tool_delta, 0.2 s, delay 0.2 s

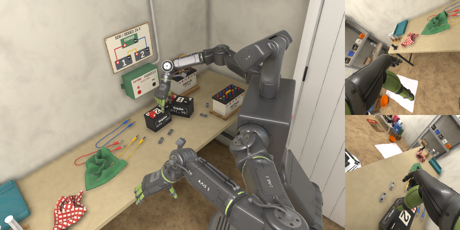R -121 843 1166, 1 100 0, -43 0 -90, 50, tips 15 2 125, 15 91 126, 6 43 74, -10 40 66, -21 39 60. L -126 736 509, 1 100 -1, 99 -1 -12, 96, tips 15 12 123, 21 -106 124, 4 -106 125, -13 -107 122, -28 -104 102. Base. Camera 1040, -6 61 79, 99 10 0

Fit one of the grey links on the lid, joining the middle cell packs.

R501502508500500499499t500500500m500500500r500500500l500500500 L500500500500500500500 B500500500
